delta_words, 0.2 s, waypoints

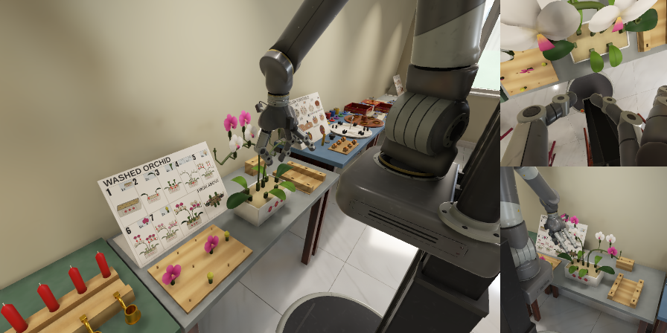R 91 335 677, 5 100 8, 86 -8 51, 23, tips 0 -24 176, 30 124 157, 0 22 178, -30 124 157. Base. Camera 642, 1 48 88, 100 -3 0

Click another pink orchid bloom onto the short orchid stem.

R left 35 down 21 near 45 ccw 13 tipleft 3 close 1i500499500m500500500r500499501 B500500500
